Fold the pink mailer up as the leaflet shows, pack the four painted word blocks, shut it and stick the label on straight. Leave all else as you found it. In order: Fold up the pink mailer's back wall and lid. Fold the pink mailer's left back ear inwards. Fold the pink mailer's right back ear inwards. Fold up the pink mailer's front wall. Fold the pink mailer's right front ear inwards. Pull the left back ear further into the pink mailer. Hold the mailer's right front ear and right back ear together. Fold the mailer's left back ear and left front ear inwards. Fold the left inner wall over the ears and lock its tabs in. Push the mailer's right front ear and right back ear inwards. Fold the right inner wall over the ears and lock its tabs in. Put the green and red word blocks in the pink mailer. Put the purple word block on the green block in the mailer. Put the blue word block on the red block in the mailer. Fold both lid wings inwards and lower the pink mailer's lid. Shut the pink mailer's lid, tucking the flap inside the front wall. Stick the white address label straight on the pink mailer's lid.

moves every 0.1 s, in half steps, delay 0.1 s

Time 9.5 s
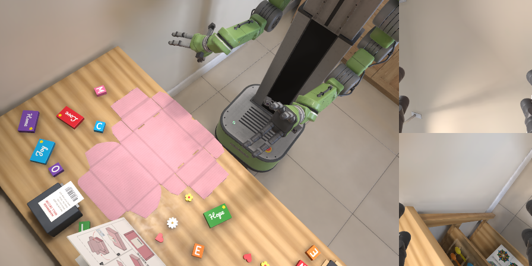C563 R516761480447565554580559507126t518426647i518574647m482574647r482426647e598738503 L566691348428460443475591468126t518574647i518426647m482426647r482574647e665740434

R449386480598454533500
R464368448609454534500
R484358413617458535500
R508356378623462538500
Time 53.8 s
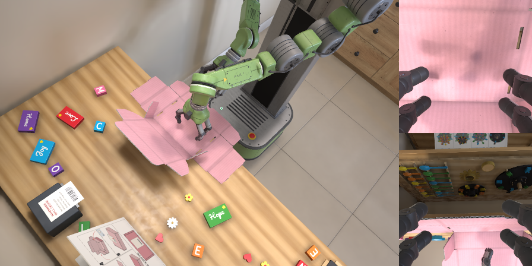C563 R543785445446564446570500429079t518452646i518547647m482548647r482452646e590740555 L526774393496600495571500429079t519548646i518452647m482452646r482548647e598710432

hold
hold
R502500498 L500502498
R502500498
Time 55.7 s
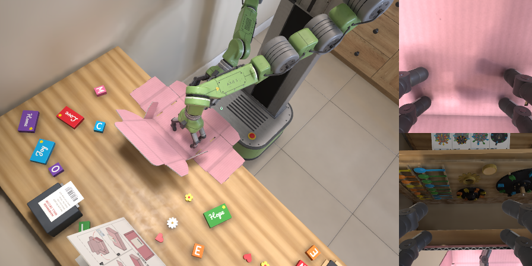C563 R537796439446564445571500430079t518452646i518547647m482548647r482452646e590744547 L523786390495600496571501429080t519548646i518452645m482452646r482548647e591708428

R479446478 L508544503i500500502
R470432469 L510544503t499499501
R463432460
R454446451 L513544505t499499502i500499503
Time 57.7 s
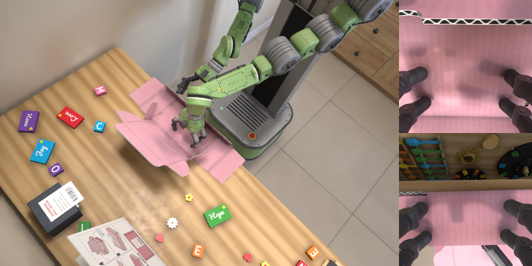C563 R527779429446564445572500430081t519452647i518550648m482548646r482452647e588742537 L523786390494600496571502429081t519548646i518451647m482452646r482548647e592708428

R487524560513500490500
R458524557517498486500t500500499
R446522554517498486500 Lt501498501
R442520553519498486500
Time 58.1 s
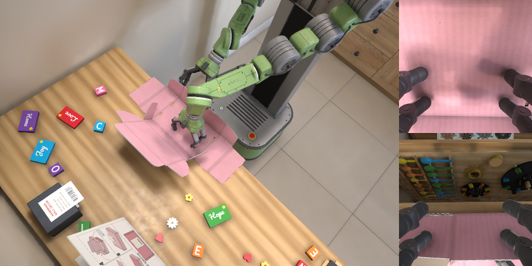C563 R524784441452572450572500431080t519452647i518548647m482548646r482452647e590740540 L523786390494600496571501429081t519548646i518452647m482452646r482548647e592708429

R439518551519500486500 Li500501502
R439518551519500486500
R443518547517500486500 Lt501498501
R465512530511500491500
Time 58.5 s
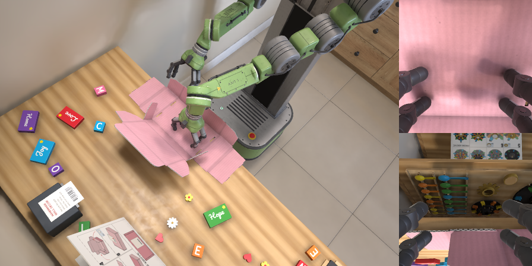C563 R510788454461583460573501432080t519452646i518548647m482548646r482452647e587739535 L523786390494600496571501429081t519548647i518452647m482452646r482548647e592708429

hold
R498500500
R500500498502500500500
Lt500497501
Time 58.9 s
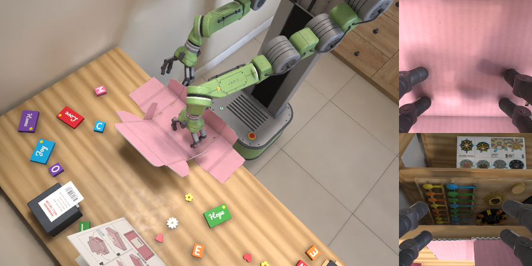C563 R509789456463584462573502432080t519452646i518548647m482548646r482452647e586739534 L523786390494600496571501429081t519548647i518452647m482452646r482548647e592708429

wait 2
Li500502501
R498502496
R497504494
hold
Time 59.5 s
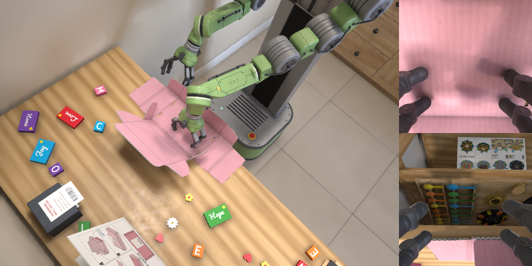C563 R509789456463585462573502432080t519452646i518548647m482548646r482452647e586739533 L523786390495600496571501430081t518548647i518452646m482452646r482548647e592708429

hold
hold
Li500502502
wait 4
R494500497502498500500
R467496492509492495500 Lt501496501
R440488485515486490500 Li500503502
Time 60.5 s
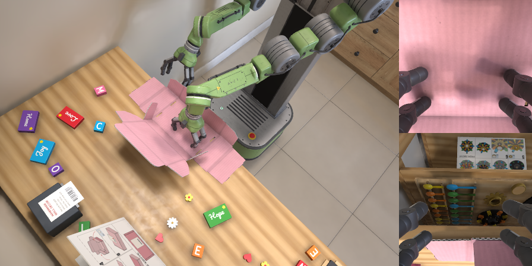C563 R508789455463585462574502433080t519452646i518548647m482548646r482452647e583739531 L523786390495600496571501430081t518548647i518451646m482452646r482548647e592708429

R434478467509478491500
R446474450499474492500
R461476438494476487500
R472482433498478478500 Lt500496500
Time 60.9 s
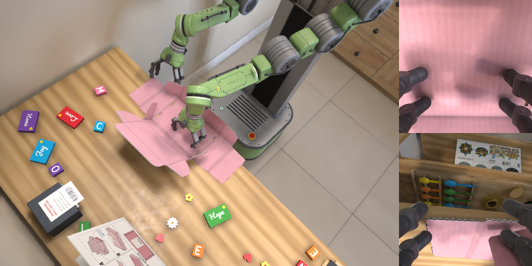C563 R495784446477589460585498447080t519452646i518548647m482548647r482452647e568735519 L523786390495600496571501429081t519548647i518452646m482452646r482548647e592708429

R486490433505484471500
R499498438513492468500
R506498445519500470500 Li500503503
R513498452523504471500
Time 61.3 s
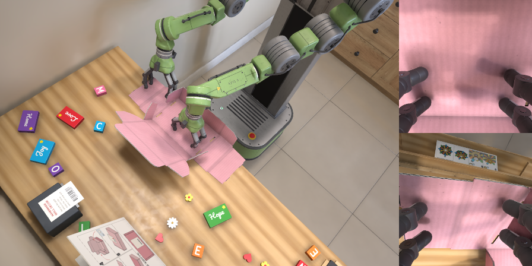C563 R494783435497593465587485453081t519452646i518548647m482547647r482452647e553725505 L523786390495600496571501430081t518549646i518452646m482452646r482548647e592708429

R519496456528506477500t500501501m500501500
R527494457532510482500
R538492459533512492500 Li500503502
R546492465532512498500i500501499e503472439 Le507522509
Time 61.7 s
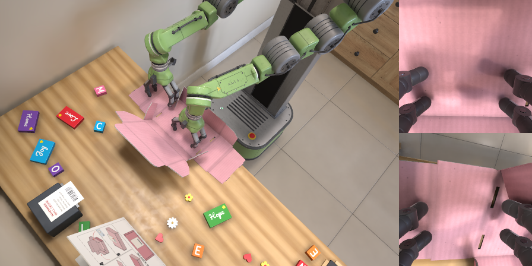C563 R499782427511598484582482445079t519452647i518547647m482548647r482452647e546713490 L523786390494600497571502430080t519548646i518452647m482452646r482548647e592708429

R534496478520508502500e506488461
R509500493506502501500e503500490 Lt500495501
R481504514488496501500i500502500e501520526
R465508530474490505500t500502500i500497500m500497500r500503500e504542556 Li500504502
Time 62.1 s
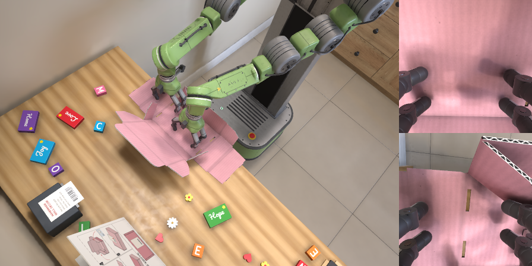C563 R504781424509599495579489440079t519452647i518547646m482548647r482452647e547713487 L523786390494600497571502430080t519548646i518451647m482452646r482548647e592708429

R456506541471492509500t500508499i500490500m500492500r500508500e514550567
R457500543476498515500t500511500i500488500m500488500r500512500
R466492536490510517500t500510500i500488500m500488500r500512500
R479484527504520520500t500511500i500488500m500488500r500512500 Li500504501
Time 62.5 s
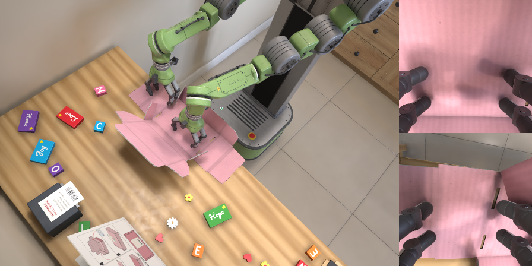C563 R495781432500597477582487444057t519463647i518536646m482537647r482463647e550722499 L523786390495600496571501430080t518549647i518452647m482452646r482548647e592708429

R486468516514524517500t500512500i500488500m500488500r500512500
R489452507517524512500t500512500i500488500m500488500r500512500
R493432491518514500500t500504499i500495499m500494499r500506499
R503426472519506490500t500511496i500484495m500483495r500517495
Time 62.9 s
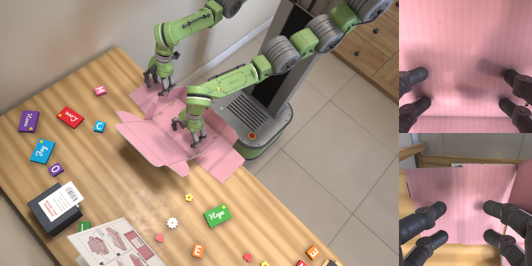C563 R492771435490599488573499431031t519476647i518523646m482524647r482476647e551718497 L523786390495600496571501430081t518548647i518451646m482452646r482548647e592708429

R520446443520500484500t500503500i500498500m500497500r500503500
R532476428518500484500t500507499i500491498m500490498r500510498
R526494447511500489500t500497502i500505503m500504502r500496502 Li500504502
Rt500498501
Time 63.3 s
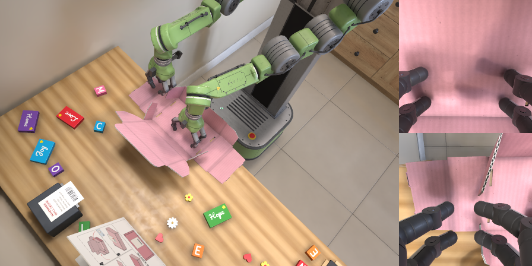C563 R497764424499600499572500431017t519482645i518515644m482516645r482484645e546703483 L523786390495600496571501430081t518548647i518452646m482452646r482548647e592708429

R502502498
Rm500503501 Lt500495501
Ri500501500
Li500505503
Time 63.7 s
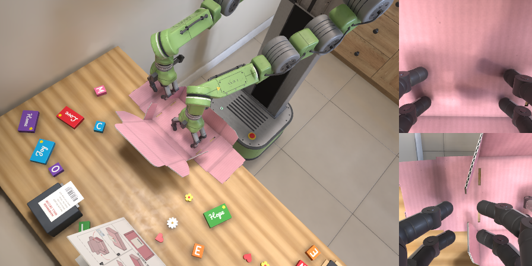C563 R498764424500600500572500431025t519480646i518521647m482520646r482480646e546703483 L523786390495600496571501430081t518548647i518452646m482452646r482548647e592708429

L515530508t500494501
L513500509
L519474504498498498500t500493500i500508500m500506500r500495500
L525454493496496500500t500491499i500509499m500511500r500489500
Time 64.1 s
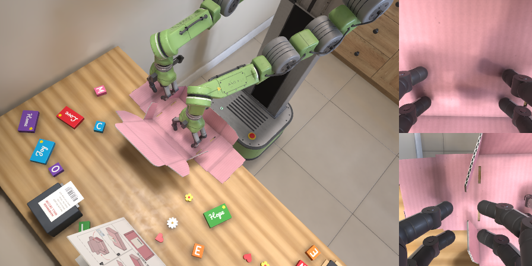C563 R497764423500600500572500431026t519480646i518521647m482521647r482480646e546704483 L524785391496600497571501430074t518544647i518453648m482452646r482548647e595710430

L531442486494492503500t500490499i500508498m500512500r500488500
L535444486496492502500t500489500i500510499m500512500r500488500e526504501
L534446482496490502500t500488500i500512500m500512500r500488500
L532448480498490502500t500488500i500512500m500512500r500488500
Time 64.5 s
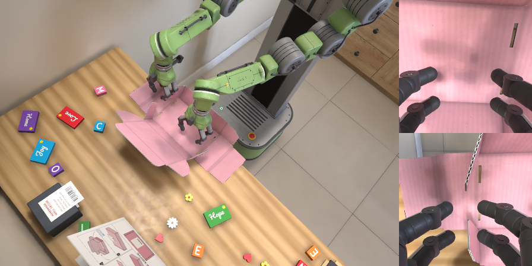C563 R497764423500600500572500431026t519480646i518521647m482521647r482480646e546704484 L530774388494600494575500434050t518531647i518465647m482466647r482534647e601711431

L529454475498492500500t500495500i500512500m500512500r500488500
L528462467498494500500t500495500i500505500m500505500r500494500
L529474456500494500500i500505500m500505500r500495500
L527488451t500496499i500504499m500504499r500496499
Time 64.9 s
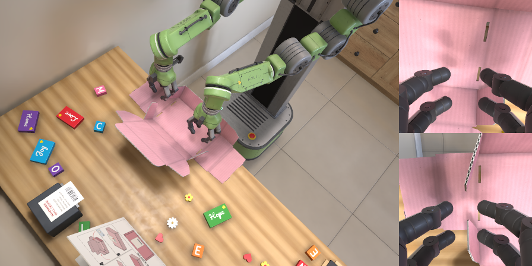C563 R497764423500600500572500431026t519480646i518521647m482521647r482480646e546703484 L536765380493599492579500439028t518521647i518477647m482478647r482522647e605709429

L523508453t500493498i500510497m500510497r500490497
L518530464t501500500i500501500m500501500r500499500
L512544481t500497499i500504499m500504499r500496499
L505550493498500500500t500502501i500498501m500497501r500503501
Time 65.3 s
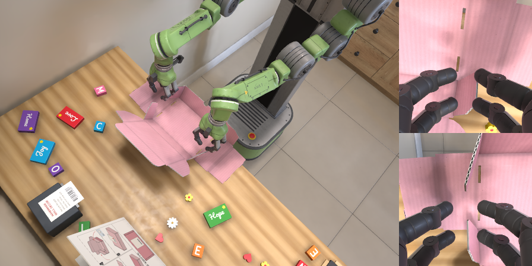C563 R497764423500600500572500431026t519480646i518521647m482521647r482480646e546704484 L540768372494600493579500439019t519517646i518482645m482483645r482517646e605710424

L502546502i500499501m500498501
L502534504t500502501r500503501
L502516502
hold
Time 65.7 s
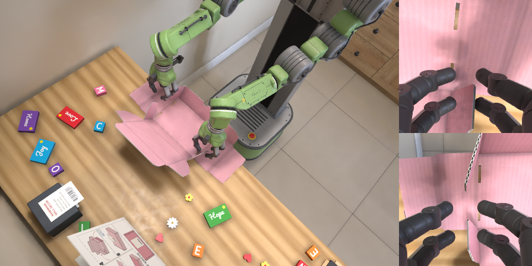C563 R497764423500600500572500431026t519480646i518521647m482521647r482480646e546704484 L540777372494599492579500439021t519518646i518481646m482482646r482519646e605713424

L502500502
Lt500497500i500502500m500502500r500498500
Lt500495500i500505500m500504500r500495500
Lt500495500m500504500
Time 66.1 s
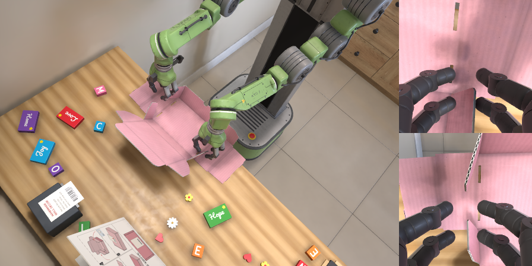C563 R497764423500600500572500431026t519480646i518521647m482521647r482480646e546704484 L540777372494599492579500439019t519517647i518482646m482482646r482518646e605713424

L502498502t500495500i500505500m500504500r500495500
Lt500495500i500505500m500505500r500495500
Lt500495500i500505500r500495500
Lt500495500i500505500m500505500r500495500
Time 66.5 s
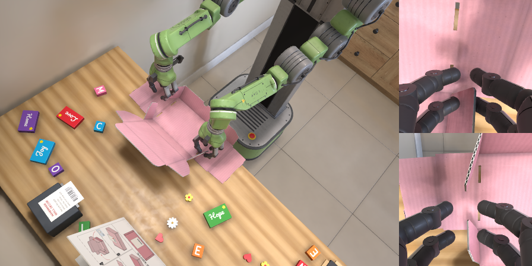C563 R497764423500600500572500431026t519480646i518521647m482521647r482480646e546704484 L540777372494599492579500439004t519509647i518489647m482488646r482511647e605713424

Lt500495500i500505500m500505500r500495500
Lt500496500i500505500m500505500r500495500
Lt500499499i500502499m500502499r500497499
Lt500496497i500507496m500507496r500492496
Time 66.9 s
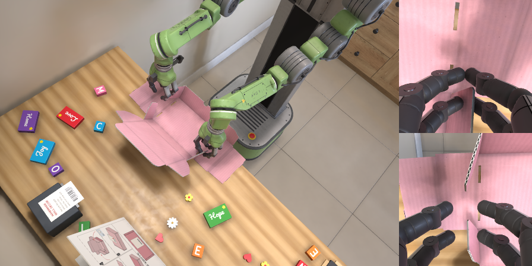C563 R497764423500600500572500431026t519480646i518521647m482521647r482480646e546704484 L540777372494599492579500439000t519506647i518492647m482491647r482509648e605713424

Lt500497498i500504497m500505497r500494497
hold
Lt500498499r500496498
hold
L502496502i500504499
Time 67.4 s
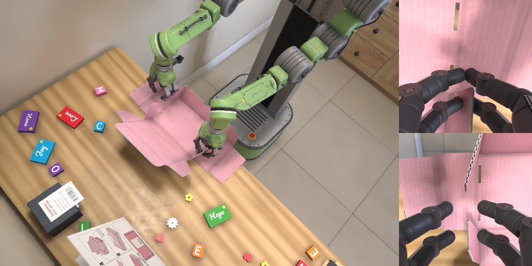C563 R497764423500600500572500431026t519480646i518521647m482521647r482480646e546704484 L540777372494599492579500439000t519506646i518493646m482491646r482508647e605713424

L502496504
L502496504
hold
hold
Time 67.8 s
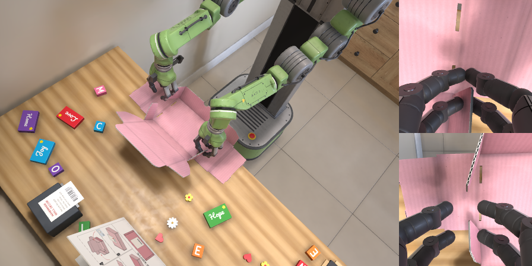C563 R497764423500600500572500431026t519480646i518521647m482521647r482480646e546704484 L540777372494599492579500439000t519506646i518493646m482491646r482508646e605713425

hold
L514510515504502498500e500494500
L523522526507506493500e504498502
L523536530511506491500
L515544528511506491500
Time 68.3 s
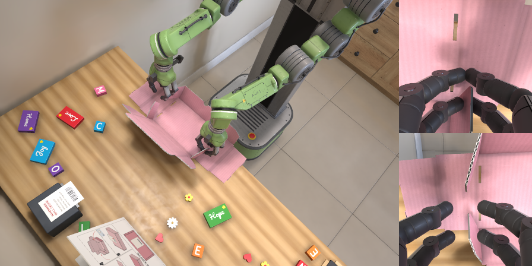C563 R497764423500600500572500431026t519480646i518521647m482521647r482480646e546703484 L543781376497600496577500437000t519506646i518493646m482492646r482508646e606713425

L508548517507504493500m500504499
L505548507504502498500
L502532502
Lt500494498i500509496m500509496r500490496
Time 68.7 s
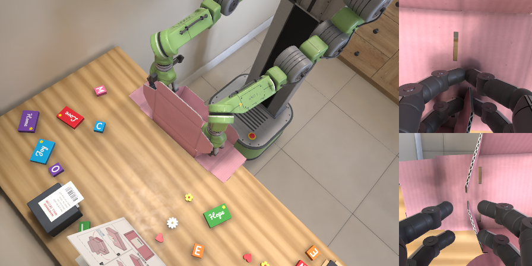C563 R498763424500600499572500431026t519480646i518521647m482521647r482480646e546703483 L544786378499600499576500435000t519506645i518493646m482492646r482508646e605713424

Lt500490496i500515493m500515493r500484493
hold
R498506496502500500500
R502530496506498495500e492512487 Le502510502
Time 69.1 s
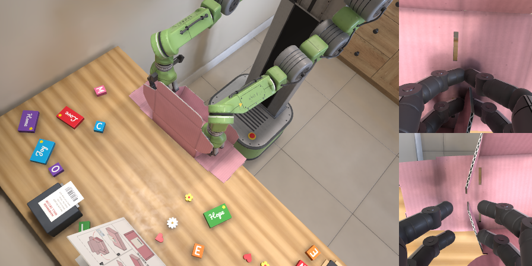C563 R498765424500600501573500431026t519480646i518521647m482521647r482480646e546703483 L544786378500600499576500435000t519504645i518493645m482493645r482507645e604713424

R504558496509494493500
R502574496507496493500
R502570496
R507548491
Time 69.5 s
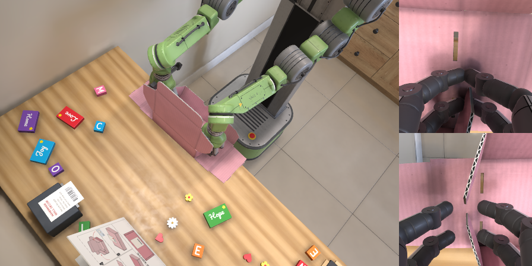C563 R498777423505600505574500433026t519480646i518521647m482521647r482480646e543706479 L544786378500600500576500435000t519504645i518493645m482493645r482507645e604713424

R513520486500500502500
R516500480
R518500482
hold
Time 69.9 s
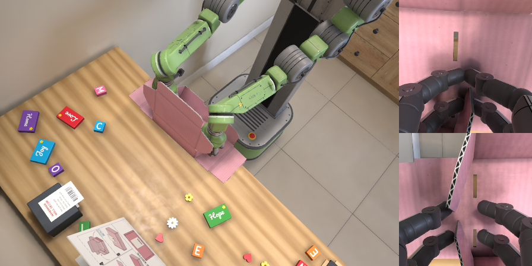C563 R502780420504600505574501433026t519479646i518521647m482521647r482479646e545707478 L544786378500600499576500435000t519504645i518493645m482493645r482507645e604713424

R502502496
hold
Rt500504500i500495500m500495500r500504500
hold
Rt500505500i500495500m500495500r500504500
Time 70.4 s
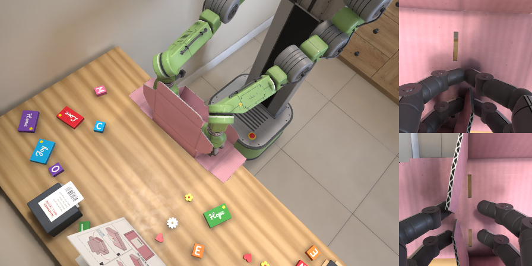C563 R502780420504600505574501433020t519482646i518518647m482518647r482482646e545707478 L544786378500600499576500435000t519504645i518493645m482493645r482507645e604713424

Rt500505500i500494500m500495500r500505500
Rt500505500i500495500m500495500
Rt500505500i500494500m500495500r500505500
Rt500505500i500494500m500495500r500499500
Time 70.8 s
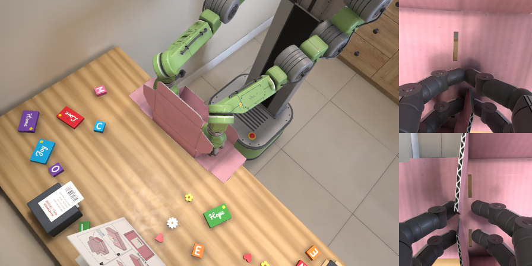C563 R502780420504600505574501433009t519487647i518513647m482513647r482485647e545707478 L544786378500600499576500435000t519504645i518493645m482493645r482507645e604713424

Rt500505500i500494500m500495500
Rt500505500i500494500m500494500
Rt500501500i500498500m500497500r500501500
Rt500503498i500494497m500495498r500507498
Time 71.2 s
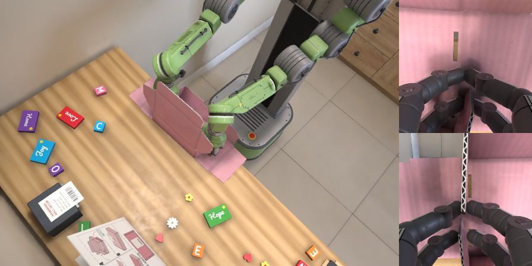C563 R502780420504600505574501433000t519492647i518508648m482507647r482484647e545707478 L544786378500600499576500435000t519504645i518493645m482493645r482507645e604713424

R500502498t500507496i500489494m500492495r500512496
Rt500510495i500486493m500489494r500513495
Rm500491495r500510496
hold
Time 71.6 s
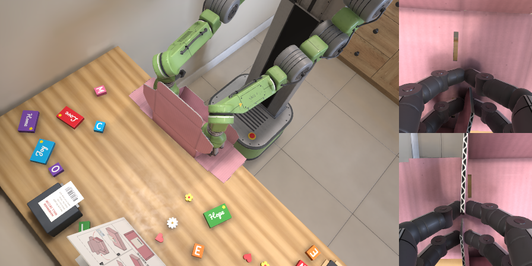C563 R502780420504600505574500433000t519492646i518506646m482504645r482489645e545707478 L544786378500600499576500435000t519504645i518493645m482493645r482507645e604713424

hold
R501510490498500504500
R502520480499500506500
R505526477499500510500
R507530477501500510500m500494497
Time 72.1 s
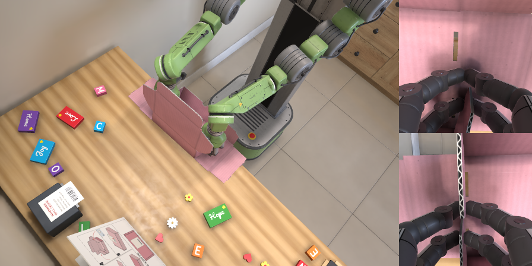C563 R502782417498600504574504433000t518492646i518506646m482502644r482488645e546708476 L543786378500600499576500435000t519504645i518493645m482493645r482507645e604713424

R510538483501500508500
R511540487503500506500t500508496m500496499r500511496
R507542493
R504542498
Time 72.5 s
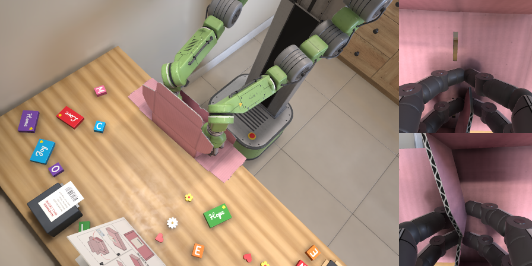C563 R503786415494600505573508433000t518491646i518505645m482502644r482488645e548709474 L544786378499600499576500435000t519504645i518493645m482493645r482507645e604713424

R502540502m500493497
R502540502
hold
hold
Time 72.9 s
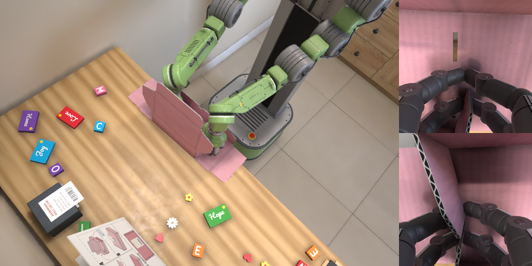C563 R503786415494600506573508433000t518491646i518504645m482502643r482488645e547709473 L544786378499600499576500435000t518504645i518493645m482493645r482507645e604712424

Rt500516493i500481490m500485492r500520491 L504526504t500494497i500513495m500512495r500487495
Rt500523488i500471482m500475484r500530483 L504520504t500503500i500503498m500502498r500497498
Rt500524487i500470480m500474483r500531482 L504516502t500512502i500491501m500491501r500509501
Rt500524487 L504512502t500515502i500487501m500488501r500513501
L502506502t500516503i500487502m500487502r500514502
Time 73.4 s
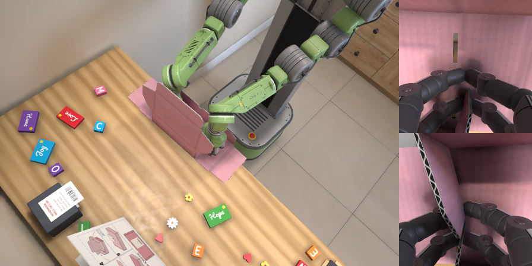C563 R503786415494600506574509433000t518491645i518504644m482502643r482489645e547709473 L544786378499600500576500435001t518508644i518491644m482490645r482509645e604713424

L500502500t500514502i500489502m500488502r500513502
L500500496t500511502i500492502m500491502r500509502
L502496498500500502500t500507501i500494501m500494501r500506501
L521486510503500510500t500499501i500498501e545532521
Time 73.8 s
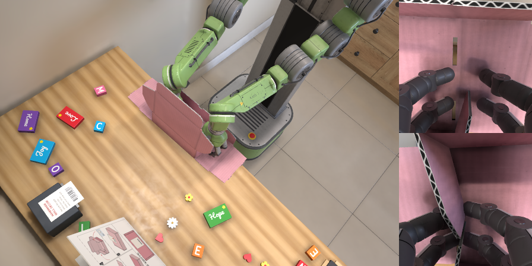C563 R503786415494600506574509433000t519491645i518504644m482502643r482489644e547709473 L545785379499600500576500435032t518525647i518477647m482476647r482524647e605713425

R504538502498500498500 L547478523504502520500t500495500i500502500m500502500r500498500e579560539
L564476517504504522500t500495499m500504499r500495499e589560538
L570486482504504514500i500503499
L562498447504502504500m500503500
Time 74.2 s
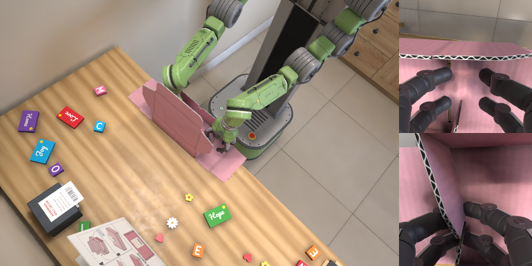C563 R503786415493600506574509433000t518491645i518504644m482502643r482489644e547708473 L557780381486599502574511434025t518520647i518479647m482478646r482521646e621724431

L538504425r500499500
L502504433504500498500m500501500
L453502479500500498500
L417502528496500500500
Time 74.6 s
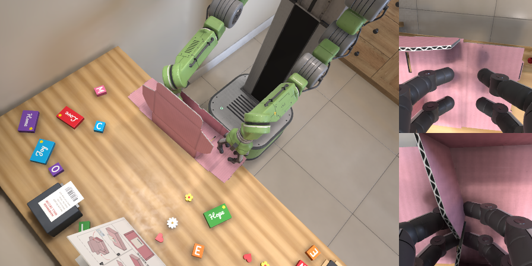C563 R503786415493600506574509433000t519491645i518504644m482502643r482489644e547708473 L561781370486599504574513434024t518520646i518480646m482480647r482520646e619720424

L401502553
L405502553496498502500
L406502537495498507500
L415504518493498509500
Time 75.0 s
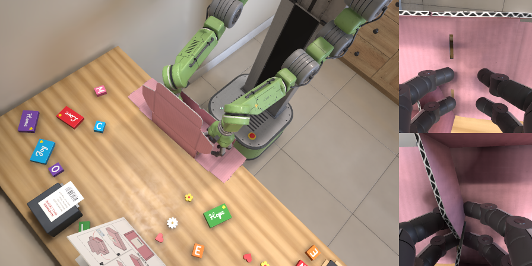C563 R503786415494600506574509433000t519491645i518504644m482502643r482489644e547708473 L542780380485599501574512434024t518520646i518480646m482481646r482520646e609717427

L442502503493500507500m500498501
L471504495m500498501
L489504493498500502500
L495504494m500498500
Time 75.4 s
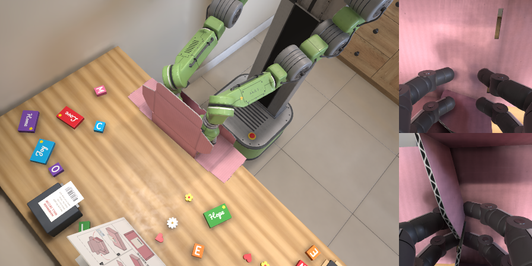C563 R503786415494600506574509433000t519491645i518504644m482502643r482489644e547708473 L532780381482598497574512434024t518520646i518480646m482480647r482520646e605716427

hold
hold
hold
L507504487
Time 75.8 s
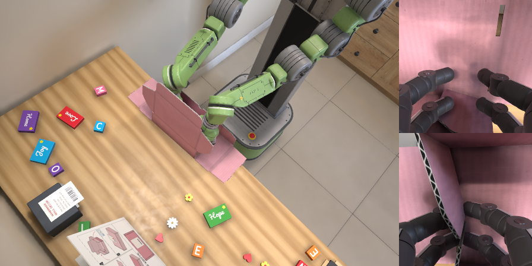C563 R503786415494600506574509433000t519491645i518504644m482502643r482489644e547708473 L532780380481598497574512434024t518520646i518480646m482479647r482520646e605716427

L538504461
L567504436m500501500
L582504424
L584502438504500498500
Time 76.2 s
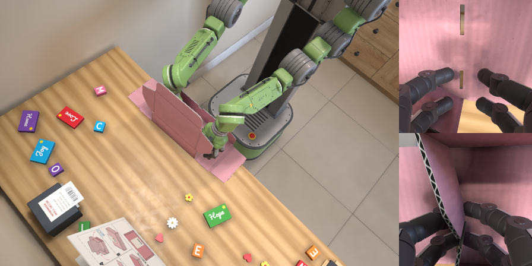C563 R503786415494600506574509433000t519491645i518504644m482502643r482489644e547708473 L546780368481598497574513434024t518520646i518480646m482479647r482520646e612718423

L583498485507500491500
L571496522511502489500
L539498524
L511502507
